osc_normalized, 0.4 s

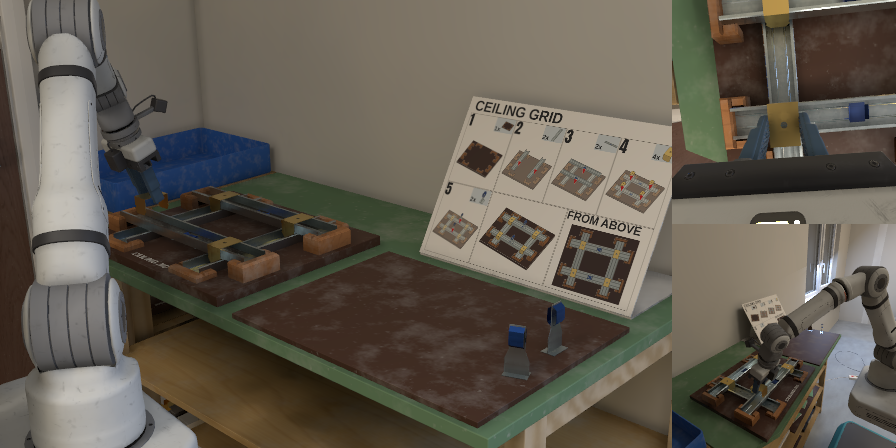R 423 504 952, 33 3 -94, 10 -99 0, 34. Camera -336 -1066 1471, 57 75 -33, 79 -61 -3

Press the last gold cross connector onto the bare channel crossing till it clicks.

[-0.003, -0.005, -0.149, 0.008, -0.007, 0.000, 1.00]
